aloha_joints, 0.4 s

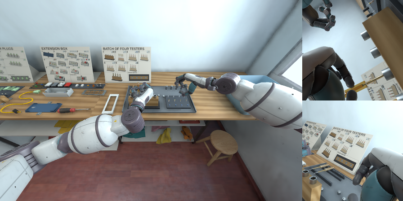R joints 78 64 -54 114 78 -31 20, 728 -170 142, 14 52 -84, 84 39 38, 10, tips 24 37 133, 26 80 135, 8 54 93. L joints 70 40 -66 129 -36 -68 -7, 723 77 182, 88 48 2, -47 87 -12, 0, tips 25 -42 133, 28 -70 135, 9 -56 79. Torso joints 393. Base. Head 0 45. Camera 231 0 546, 71 0 -71, 0 -100 0
[1.228, 0.690, -1.146, 2.246, -0.632, -1.178, -0.130, 0.00, 0.025, -0.042, 0.133, 0.028, -0.070, 0.135, 0.009, -0.056, 0.079, 1.368, 1.116, -0.935, 1.996, 1.361, -0.540, 0.348, 0.08, 0.024, 0.037, 0.133, 0.026, 0.080, 0.135, 0.008, 0.054, 0.093, 0.393, 0.000, 0.000, 0.000, 0.000, 0.786]

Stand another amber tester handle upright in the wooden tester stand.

[1.211, 0.689, -1.150, 2.233, -0.657, -1.166, -0.115, 0.00, 0.026, -0.049, 0.131, 0.029, -0.063, 0.131, 0.009, -0.056, 0.079, 1.368, 1.116, -0.935, 1.996, 1.361, -0.540, 0.348, 0.08, 0.024, 0.037, 0.133, 0.026, 0.080, 0.135, 0.008, 0.054, 0.092, 0.393, 0.000, 0.000, 0.000, 0.000, 0.786]
